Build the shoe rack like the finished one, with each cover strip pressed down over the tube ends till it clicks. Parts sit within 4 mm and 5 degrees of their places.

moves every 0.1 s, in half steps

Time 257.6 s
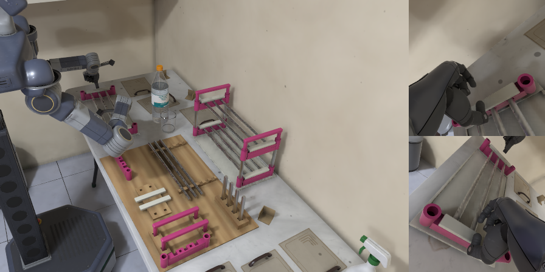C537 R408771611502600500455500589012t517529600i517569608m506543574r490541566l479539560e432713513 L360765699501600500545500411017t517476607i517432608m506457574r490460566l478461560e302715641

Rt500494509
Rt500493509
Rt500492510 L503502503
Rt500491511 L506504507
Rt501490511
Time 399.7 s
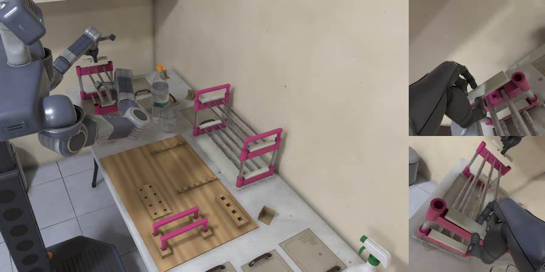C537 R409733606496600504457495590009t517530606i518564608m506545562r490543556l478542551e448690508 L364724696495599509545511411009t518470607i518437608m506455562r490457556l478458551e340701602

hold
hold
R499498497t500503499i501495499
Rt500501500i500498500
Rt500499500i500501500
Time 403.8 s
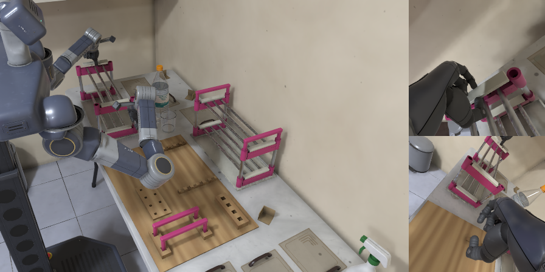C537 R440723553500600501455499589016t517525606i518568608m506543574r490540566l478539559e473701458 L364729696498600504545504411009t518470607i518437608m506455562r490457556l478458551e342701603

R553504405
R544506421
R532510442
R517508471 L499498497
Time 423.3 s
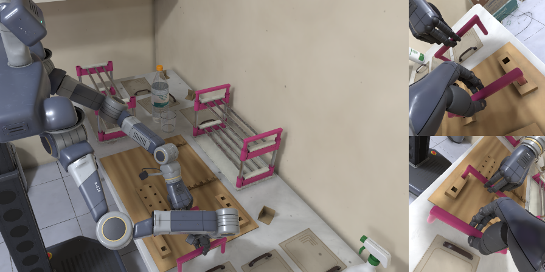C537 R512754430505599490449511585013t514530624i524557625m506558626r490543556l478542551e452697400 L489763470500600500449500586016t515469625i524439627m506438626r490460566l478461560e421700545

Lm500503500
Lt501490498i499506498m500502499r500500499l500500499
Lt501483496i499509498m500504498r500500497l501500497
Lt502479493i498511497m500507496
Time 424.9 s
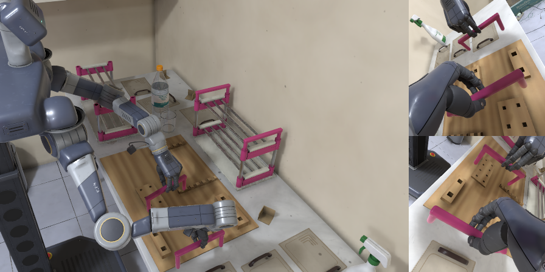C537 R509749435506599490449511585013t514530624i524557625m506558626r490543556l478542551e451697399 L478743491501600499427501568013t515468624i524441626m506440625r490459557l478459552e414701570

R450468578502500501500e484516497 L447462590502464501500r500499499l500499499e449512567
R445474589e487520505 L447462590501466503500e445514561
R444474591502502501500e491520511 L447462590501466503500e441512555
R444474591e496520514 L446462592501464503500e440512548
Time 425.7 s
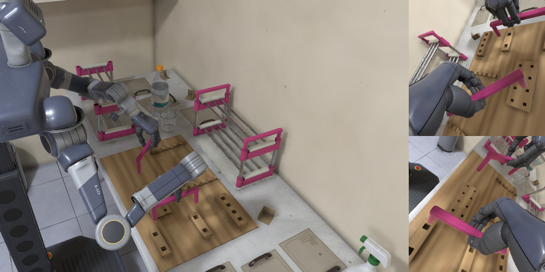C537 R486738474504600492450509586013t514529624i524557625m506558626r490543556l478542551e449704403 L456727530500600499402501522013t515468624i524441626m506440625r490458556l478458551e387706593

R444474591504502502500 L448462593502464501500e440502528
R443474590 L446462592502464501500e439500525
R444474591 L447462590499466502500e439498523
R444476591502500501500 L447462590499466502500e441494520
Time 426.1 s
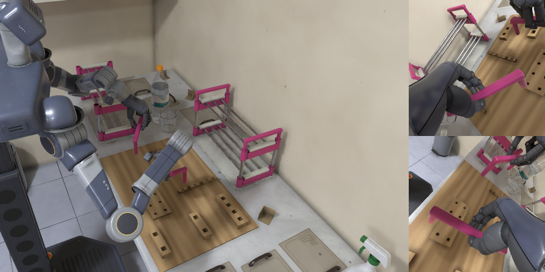C537 R474733494504600493451508587013t514529624i524557625m506558625r490543556l478542551e456705411 L444719549501600499400501495013t515468624i524441626m506440625r490458556l478458551e373707598

R444476591 L449462591501464503500e445492520
R445474589504502502500 L449462591502464501500e445490515
R445474589 L449462591502466501500
R445474589 L449462591501466503500
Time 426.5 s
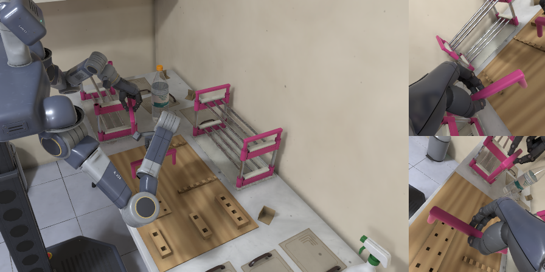C537 R464728512502600494451506587013t514529624i524557625m506558625r490543556l478542551e465704424 L435712567501600500404501472013t515468624i524441626m506440625r490458556l478458551e360706601

R444474591503502499500 L449462591499466502500e444472519
R444476591504502500500 L447464590500464500500e425446530
R443474589 L447468590502464501500e420444524
R443474589 L446480592502464501500e427470503
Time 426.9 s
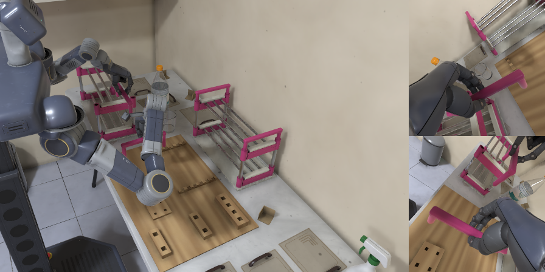C537 R450722535502600496452505588013t514529624i524557625m506558625r490543556l478542551e473701443 L422704590501600500417501445013t515468624i524441626m506440625r490458556l478458551e345697605

R445474589502502501500 L445490594500462500500e435496484
R445474589504502502500 L445496594499462502500t504481494r499499499e443504481
R446474588 L446498592499464502500e452504479
R446476588504500502500 L446498592502464501500e459502480
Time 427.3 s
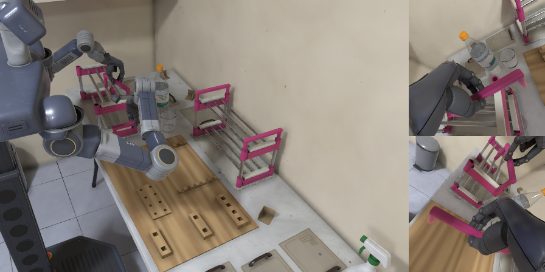C537 R439717555502600496453504588013t514529624i524557625m506558625r490543556l478542551e476694464 L411704610500600499436499423013t515468624i524441626m506440625r490457556l478458551e331697601

R446474588 L446498592502462501500e465500485
R446474588504502502500 L446498592502462501500e472496490
R446474588 L446498592500462500500e477494492
R446474588 L446498592502462501500e483492495
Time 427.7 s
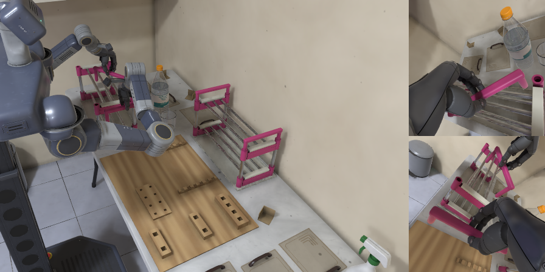C537 R428712572500600498453502588013t514529624i524557625m506558625r490543556l478542551e471687485 L400704629500600499457499410013t516468625i524441626m506440625r489457556l478458551e324696598

R446476588 L446498592502462501500e487490499
R447474586504502500500t503517495i498490496 L447498590502464501500e492488503
R447474586 L447498590503464499500e497486507
R448478584 L448498593503462499500e501482512
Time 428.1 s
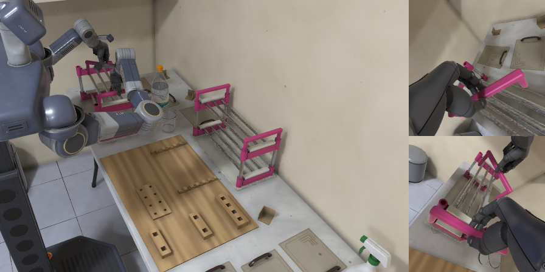C537 R415707595500600499454501589013t515529624i524557625m506557625r490543556l478542551e460679503 L387704652500600500487500401013t516468625i524441626m506440625r489457556l478458551e322694599

R452486579504500502500 L446498592500462500500e506478516
R465502559 L447498590500462500500t501481494m500507497e512476518
R480518535503502499500 L449498591502462501500e515476520
R493518512 L449498591502464501500e520472524
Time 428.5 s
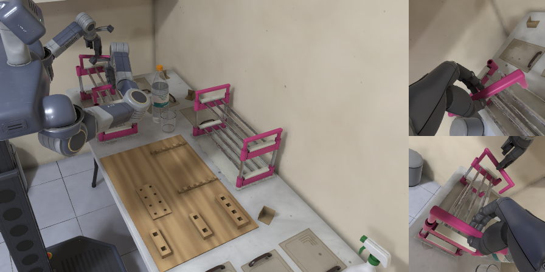C537 R408708607500600500455500589013t515529625i524557625m506557625r490543556l478542551e448674513 L375704674500600499516499401013t516468625i524441626m506440625r489457556l478458551e324689602

R500506500 L449498591502464501500e531478525
L450500589502464501500
L455504583502466501500
L466516562502474501500
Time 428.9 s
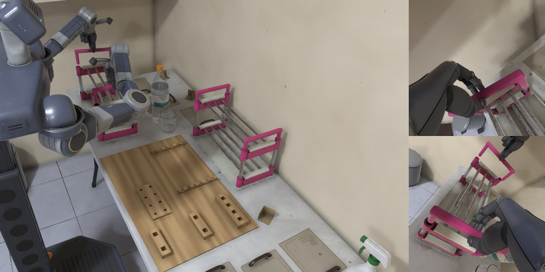C537 R408709607500600500455500589013t515529625i524557625m506557625r490543556l478542551e448675513 L365705693500600499540499409013t516468625i524441626m507440625r489457556l478458551e331683608

L479526537502484501500
L489518515504492502500
L497504501
hold
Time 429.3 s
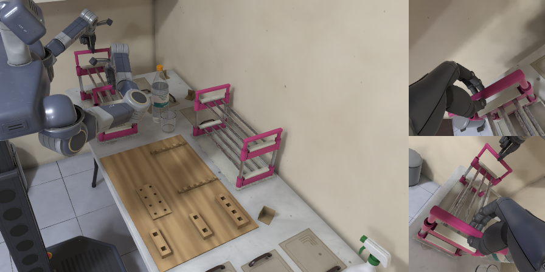C537 R408709607500600500455500589013t515529625i524557625m506557625r490543556l478542551e448675513 L363709696499600500545500411013t516468625i524441626m507440625r489457556l478458551e334683609

hold
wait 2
R500498496 L502496496
R501498494 L503496493
L503496493501500498500
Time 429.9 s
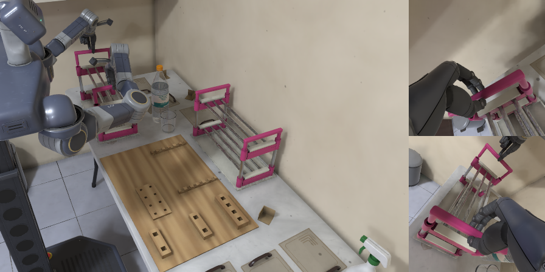C537 R408709607500600500455500589013t515529625i524557625m506557625r490543556l478542551e448675513 L363709696499600500545500411013t516468625i524441626m507440625r489457556l478458551e334683609

hold
hold
R497504501493500501500 L497500497502494501500
R498508504488502501500 L498502495504488502500
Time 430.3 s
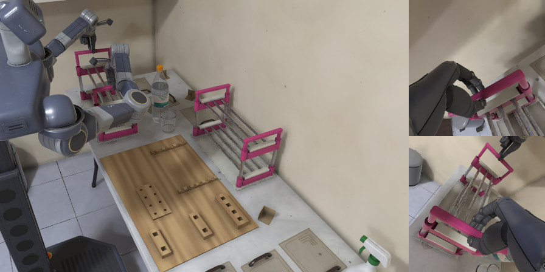C537 R408709607500600498455502589013t515529625i524557625m506557625r490543556l478542551e447674514 L363709696500600501547501412013t516468625i524441626m507440625r489457556l478458551e334683609

R499506502491502500500 L500502496
R499504497 L500502496
R500510496 L498510495
R500516496i497489495m500492496 L498516495
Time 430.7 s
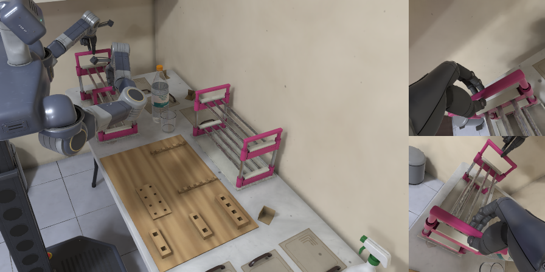C537 R408711607499600494455505589013t515529625i524557625m506557625r490543556l478542551e445674515 L363710696499600502550502413013t516468625i524441626m507440625r489457556l478458551e335684609

R500512496 L499512497
L499502497
hold
hold
hold
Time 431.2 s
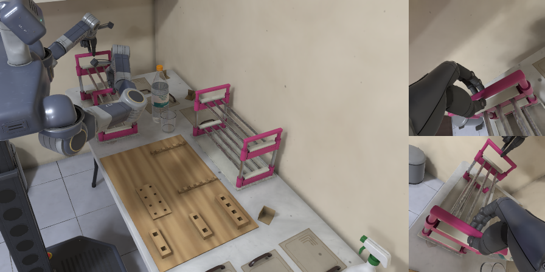C537 R408713607499600494455505589013t515529625i522557625m507557625r490543556l478542551e445675515 L363713696499600502550502413013t516468625i524441626m507440625r489457556l478458551e334685608

hold
R499498497
L497496497
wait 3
R500508496 L500506496
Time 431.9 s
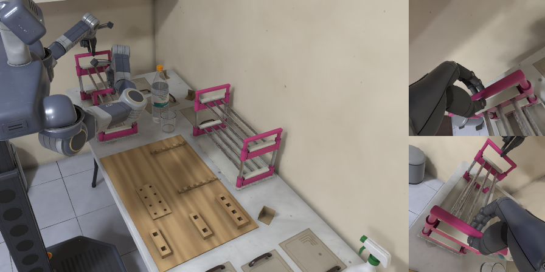C537 R408713607499600494455505589013t515529625i522557625m507557625r490543556l478542551e445675515 L363713696499600502550502413013t516468625i524441626m507440625r489457556l478458551e334685608

R500518496 L500516496
R500518496 L499518497e500502500
R499512497t501518495i499490496m499493497 L499514497
R499508497
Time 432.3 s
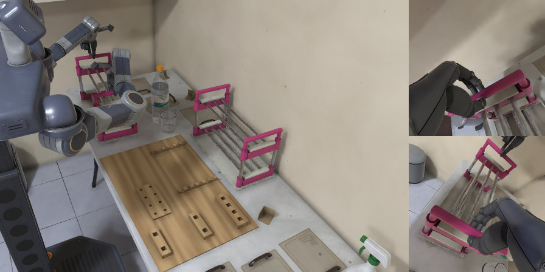C537 R408717607499600494455505589013t515529625i523557625m507557625r490543556l478542551e445677515 L363716696499600502550502413013t516468625i524441626m507440625r489457556l478458551e334686608

L500500496
R500500496
Lt501481494m499506498
Rt501513496i499492497m500494497 Lt500486496i498509497m500505498
Rt500505499i500497499m500498499 Lt500495499i499503499m500502499
R499498497t500499500i500501500m500501500 Lt500501500i500499500m500499500
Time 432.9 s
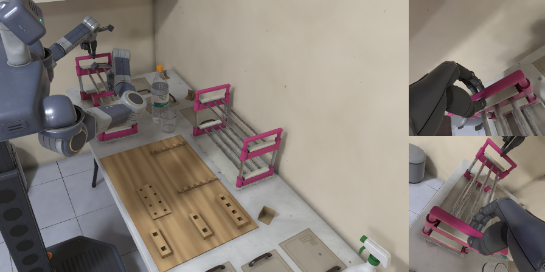C537 R408717607499600494456505589014t514528625i523557625m507558625r490543556l478542551e445677515 L363716696499600502550502413014t515469625i524441626m507440625r489457556l478458551e334686608

Rt500498500i500503500m500502500 L499498497t500502500i500498500m500498500
R499496497t500497500i499503500m500503500 Lt500503500i500497500m500497500
Rt500496500i500504500m500504500 L500496496t500504500i500496500m500496500
R500492496t500493500i500510500m500511500r500498503l500498504 L500492496t500508499i500489499m500491500r500502504l500502504
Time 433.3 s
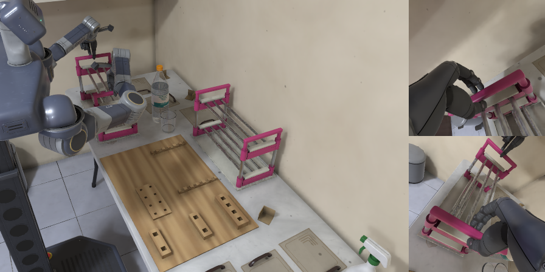C537 R408717607499600494456505589021t514525625i523560625m507561625r490543556l478542551e445677515 L363716696499600502550502413020t515472625i524438626m507436625r489457556l478458551e334686608

R500476496t501497500i501510500r500499503l500499503 L500476496t500505499i500491499m500493500r500501504l500501503
R501460494r500498506l501498506 L501458494r500502507l501502506
R505452485r500499503 L506450485l501500503
R511454470t500501500r500500502l500500503e526480490 L514452473r500500504l500500503
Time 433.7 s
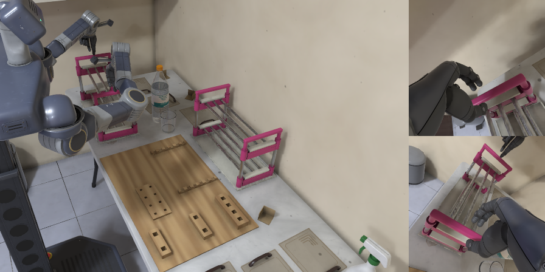C537 R409709605499600494456505589033t515522625i524570625m507570625r490541561l479540557e446674515 L364708694499600502550502413033t515477624i524429625m507430625r490460563l478460556e334684608

R520464454r500500502l500500502 L524462456r500500502l500500502
R528476442l500499502 L529474445r500500502
R523484447r500500502l501499502 L526484450e498502499
R515490461r500500502 L519488462r500500502l501500501
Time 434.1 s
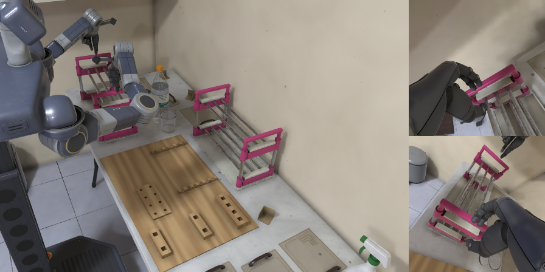C537 R414704596500600494456505589033t515523625i524570625m507570625r490541563l478539559e456674508 L369703685499600502550502413033t515477624i524429625m507430625r490459565l478460558e333684608

R507494479r500500502 L507494479
R501498492 Li500501500
Rr500499501 Ll500501501
Rr500499501
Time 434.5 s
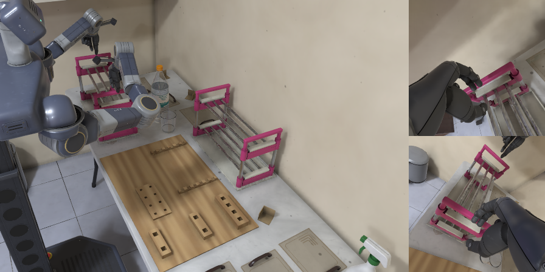C537 R415704594499600494456505589033t515523625i524570625m507570625r490541565l479539559e458675506 L370703683499600502550502413033t515477624i524429625m507430625r490459566l479460559e332685608

hold
hold
L500496496
hold
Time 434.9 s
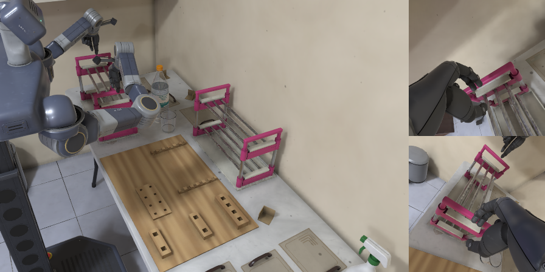C537 R415704594499600494456505589033t515523625i524570625m507570625r490540566l479539559e458675506 L370703682499600502550502413033t515477624i524430625m507430625r490459566l478461560e332684608

hold
hold
L499498497
hold
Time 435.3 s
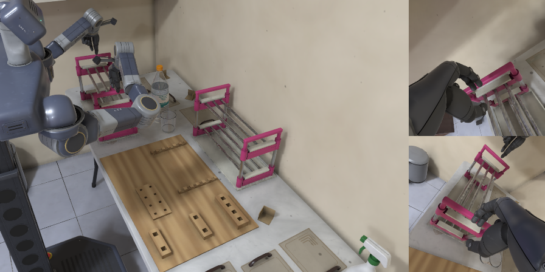C537 R415704594499600494456505589033t515523625i524570625m507570625r490540566l479539559e458675506 L370703683499600502550502413033t515477624i524430625m507430625r490459566l478461560e332684608

hold
hold
hold
hold
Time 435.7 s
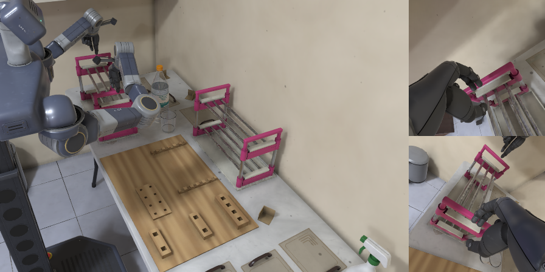C537 R415704594499600494456505589033t515523625i524570625m507570625r490540566l479539559e458675506 L370703683499600502550502413033t515477624i524430625m507430625r490459566l478461560e332684608

done
